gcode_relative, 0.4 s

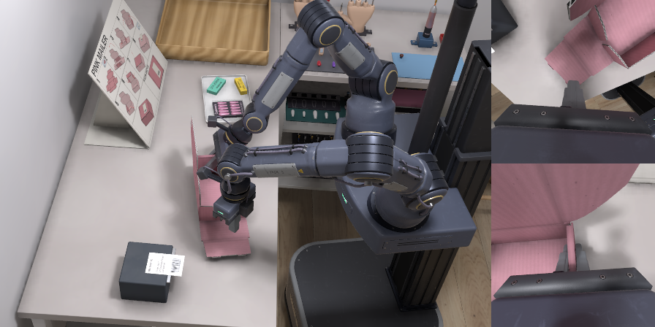R 546 -92 20, 60 -1 -80, -1 -100 0, 9. L 505 191 96, -3 -1 -100, -69 -72 3, 0. Base. Camera 705 1253 1393, -14 -69 -71, -99 15 5

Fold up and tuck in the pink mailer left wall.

T1 G91 G1 X0.0 Y0.0 Z0.0 A0.0 B0.0 C0.0 S8.1
T2 G91 G1 X2.2 Y26.8 Z-18.9 A0.5 B-0.6 C16.8 S0.3
